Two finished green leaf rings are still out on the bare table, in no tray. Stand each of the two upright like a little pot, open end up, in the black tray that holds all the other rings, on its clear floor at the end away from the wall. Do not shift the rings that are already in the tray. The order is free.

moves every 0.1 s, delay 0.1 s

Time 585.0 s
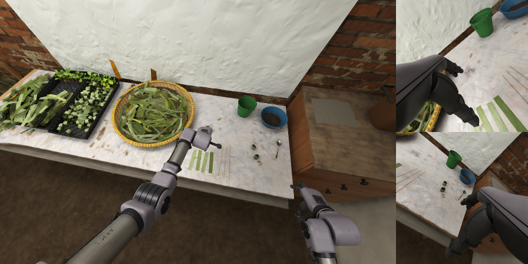C561 R606688272500600500519500598096t515490623i526602625m505604625r489540567l473538560e588644167 L513708354499600502482502402096t515510624i526398625m505396625r489460566l473462560e466634264 E511560

R499498512499498500500t500510501i500495499m500489500 L494478528515497498500t500490500i500505498m500511500
R499498513499498500500t500510500i500497498m500489500 L495473531518497498500t500489500i500503498m500511500
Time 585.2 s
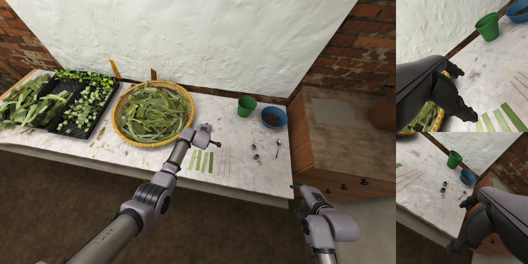C561 R606688274500600499518501598085t515496624i525595627m505598625r489540567l473538560e588645170 L513705359500599510484510402085t515504624i525405627m505402625r489460566l473462560e466635264 E511560

R498497514499498500500t500511500i500496499m500489500 L495471531518497497500t500489500i500504499m500511500
R497496517498497500500t500504500i499493500m500495500 L496468530519498497500t500495500i500505500m500505500
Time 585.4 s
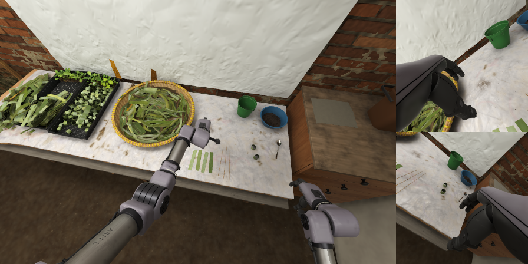C561 R606687276500600498517502599074t515502625i525592626m505591625r489540567l473538560e587646174 L511700365501597522486522404073t515497624i525408625m505409625r489460566l473462560e465635264 E511560

R496496518498496500500t500504500i500496500m500496500 L496466529519499497500t500496500i500505500m500504500
R495495519499496500500i500496500 L498464526519500496500i500505500
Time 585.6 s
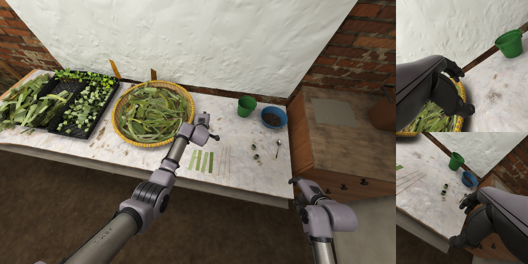C561 R605687279500600497515503599064t515508625i524588626m505585625r489540567l473538560e585648178 L511693372503594535488535407064t515492624i524411625m505415625r489460566l473462560e465634265 E511560

R495494518499496500500t500503500i500497500 L499462523518501496500t500497500i500502500
R494493518499496501500t500507500i500497500m500496500r500500499l500500499 L500463520518503496500t500489499i500505500m500506499r500500498l500500498
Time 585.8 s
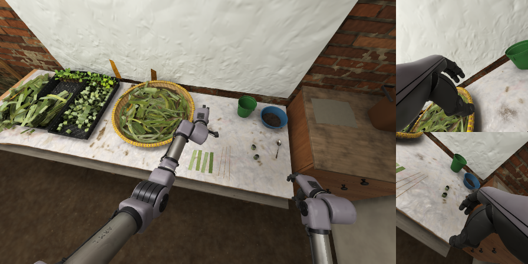C561 R604686283500600496511504599061t515509625i524586626m505584625r489540567l473538560e583649183 L510685379505588548490548413060t515491624i524414625m505416625r489460566l473462560e465634265 E511560

R494492519499495501500t499500500i500500499m500499500l500500499 L501462519518504496500t499500500i500501500m500501500r500499500l500500499
R493492519499495501500t500499500i500499500m500501500l500500501 L502461516518505496500t500502500i500501500m500499500r500500501l500500501
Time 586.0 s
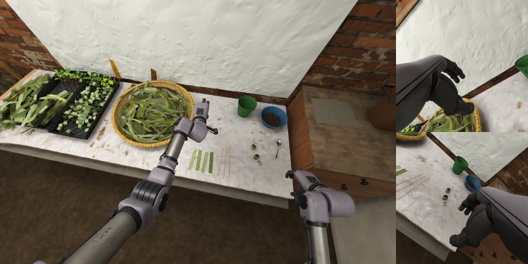C561 R603684287500600496508504600057t515511625i524584626m505583625r489540566l473538559e582650188 L510677383509581559489559420055t515487624i524416625m505418625r489460566l473462559e464634265 E511560

R492491519499495501500m500502500l500500501 L504459513518506496500r500500501l500500501
R491491517499494501500 L505460509517507496500t500502500
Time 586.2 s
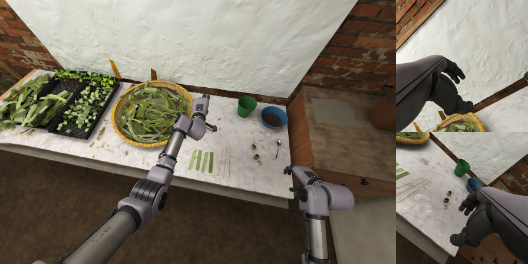C561 R602682291499600495505505600057t515511625i524584625m505582625r489540566l473538559e581650194 L511668387513572568489569429055t515488624i524417625m505418625r489460566l473462559e463633266 E511560

R492491517499494501500 L505461507516508496500
R493491515500495501500 L505465504514508497500
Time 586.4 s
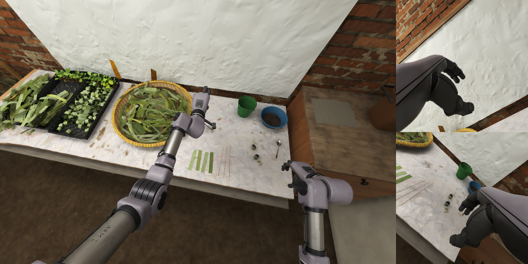C561 R600681295499600494500506600058t515510625i524583626m505583625r489540566l473538560e579651199 L512659390519562576487578439057t515489624i524417625m505417625r489460566l473462560e463633266 E511560

R492492514500496501500 L506468502513508498500e500499501
R493492512500496500500 L507472499512509499500e502500500
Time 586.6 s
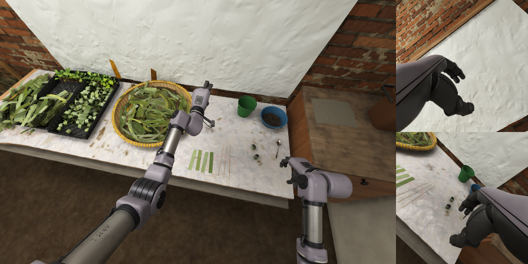C561 R598679298498600494496506600058t515510625i524583626m505583625r489540566l473538560e578650203 L513651391524554581486584448057t515489624i524417625m505417625r489460566l473462559e462633267 E511560

R492491513500495500500 L508469497512511499500e501500500
R491489515500494501500 L509466495512513500500e498499502
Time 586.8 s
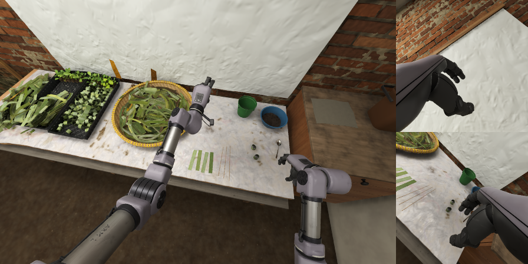C561 R597677301498600493494506600058t515510625i524583626m505583625r489540566l473538560e577650207 L515645391530547583483589457057t515489624i524417625m505417625r489460566l473462559e463633267 E511560

R490488516500494501500 L510467492512515501500
R490488516500494501500 L511471489511516501500
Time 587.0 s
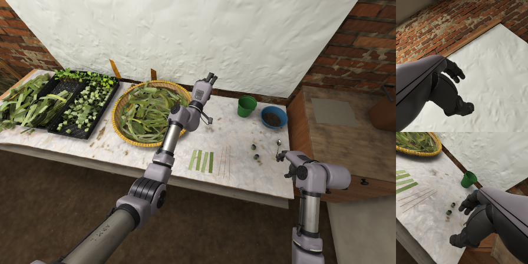C561 R595675304498600493489506599058t515510625i524583626m505583625r489540566l473538560e576650211 L517638390538539584480592466057t515489624i524417625m505417625r489460566l473462559e462633267 E511560

R490488514500493501500 L510476487509516503500
R490487514500493501500 L510478486508516504500
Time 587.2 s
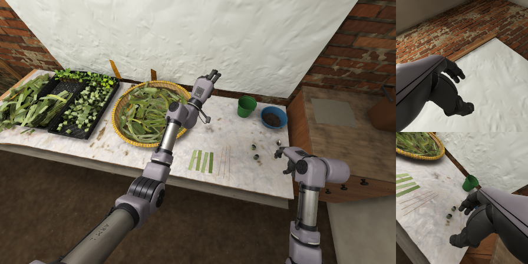C561 R592673307497600493485506599058t515510625i524583626m505583625r489540566l473538560e574649215 L520631388547533582475594477057t515489624i524417625m505417625r489460566l473462559e462632268 E511560

R490487514500494501500 L509482484506516505500
R489487514500494500500 L508485483505517507500
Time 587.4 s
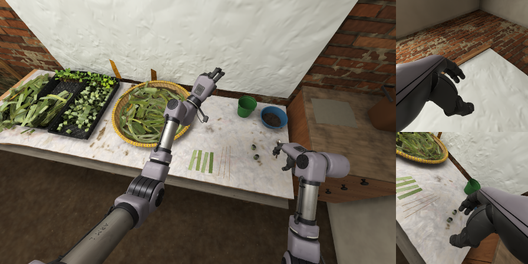C561 R590670310497600493480506598058t515510625i524583626m505583625r489540566l473538560e573648219 L523626385555530578470594485057t515489624i524417625m505417625r489460566l473462559e461632269 E511560

R490486513501493500500 L506490483503517509500
R489485513501493501500 L504493482501516510500
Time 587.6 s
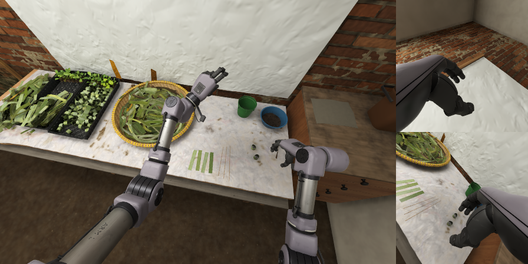C561 R588667313497600493475506597058t515510625i524583626m505583625r489540566l473538560e572647223 L525623381563530572464593493057t515489624i524417625m505417625r489460566l473462559e460632269 E511560

R490486512500493501500 L502498483499515511500
R489486511500493500500 L499501483498514512500
